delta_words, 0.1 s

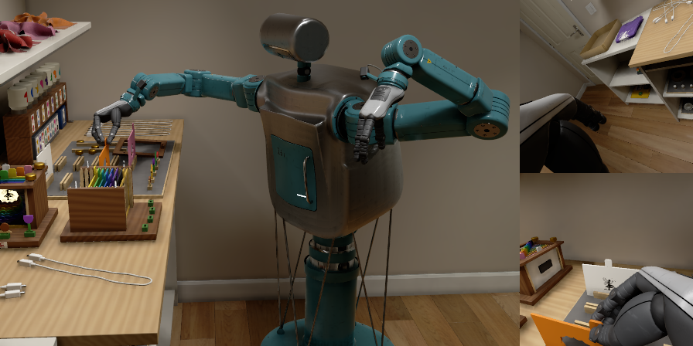R -441 506 1947, 4 71 -70, -100 1 -5, 1, tips 15 37 125, 24 53 126, 7 53 126. L 239 392 1434, 0 100 0, 52 0 85, 96, tips 15 12 123, 21 -106 124, 4 -106 125. Base. Camera 638, 0 30 96, 100 -1 0

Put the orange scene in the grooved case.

R up 18 tipaway 0 close 1t501514495i499495497m499494497 L right 0 B500500500
